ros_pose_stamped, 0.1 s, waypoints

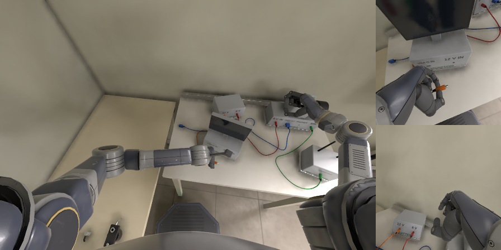R 538 -422 289, 49 50 -71, 82 0 57, 12, tips 17 28 106, 18 66 108, 7 44 74, -10 40 66, -21 39 59. L 351 -125 66, -30 -28 -91, -95 10 28, 1, tips 18 -35 106, 20 -56 108, 6 -45 63, -11 -43 56, -22 -42 50. Base. Head 0 56. Camera 104 -2 778, 56 0 -83, 0 -100 0
right_pose: {position: {x: 0.5383, y: -0.4224, z: 0.2888}, orientation: {x: 0.596, y: 0.706, z: 0.381, w: 0.029}}
right_gripper: {position: 0.0117}
right_thumb: {thumb_x: 0.0171, thumb_y: 0.0280, thumb_z: 0.1064}
right_index: {index_x: 0.0176, index_y: 0.0658, index_z: 0.1080}
right_middle: {middle_x: 0.0065, middle_y: 0.0436, middle_z: 0.0740}
right_ring: {ring_x: -0.0097, ring_y: 0.0404, ring_z: 0.0657}
right_little: {little_x: -0.0211, little_y: 0.0394, little_z: 0.0592}
left_pose: {position: {x: 0.3514, y: -0.1246, z: 0.0659}, orientation: {x: 0.670, y: -0.712, z: -0.003, w: 0.209}}
left_gripper: {position: 0.0005}
left_thumb: {thumb_x: 0.0184, thumb_y: -0.0349, thumb_z: 0.1061}
left_index: {index_x: 0.0204, index_y: -0.0556, index_z: 0.1076}
left_middle: {middle_x: 0.0064, middle_y: -0.0452, middle_z: 0.0630}
left_ring: {ring_x: -0.0105, ring_y: -0.0426, ring_z: 0.0558}
left_little: {little_x: -0.0220, little_y: -0.0419, little_z: 0.0505}
base: {forward: 0.0000, left: 0.0000, turn_left: 0.000}
head: {pan: 0.002, tilt: 0.978}

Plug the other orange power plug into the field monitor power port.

right_pose: {position: {x: 0.5384, y: -0.4227, z: 0.2887}, orientation: {x: 0.600, y: 0.703, z: 0.380, w: 0.026}}
right_gripper: {position: 0.0118}
right_thumb: {thumb_x: 0.0172, thumb_y: 0.0279, thumb_z: 0.1064}
right_index: {index_x: 0.0180, index_y: 0.0658, index_z: 0.1080}
right_middle: {middle_x: 0.0065, middle_y: 0.0437, middle_z: 0.0741}
right_ring: {ring_x: -0.0098, ring_y: 0.0401, ring_z: 0.0658}
right_little: {little_x: -0.0208, little_y: 0.0393, little_z: 0.0592}
left_pose: {position: {x: 0.3505, y: -0.1347, z: 0.0627}, orientation: {x: 0.745, y: -0.627, z: 0.010, w: 0.229}}
left_gripper: {position: 0.0000}
left_thumb: {thumb_x: 0.0190, thumb_y: -0.0435, thumb_z: 0.1018}
left_index: {index_x: 0.0207, index_y: -0.0476, index_z: 0.1033}
left_middle: {middle_x: 0.0064, middle_y: -0.0452, middle_z: 0.0629}
left_ring: {ring_x: -0.0107, ring_y: -0.0429, ring_z: 0.0558}
left_little: {little_x: -0.0216, little_y: -0.0419, little_z: 0.0504}
base: {forward: 0.0001, left: -0.0001, turn_left: 0.000}
head: {pan: -0.007, tilt: 0.972}
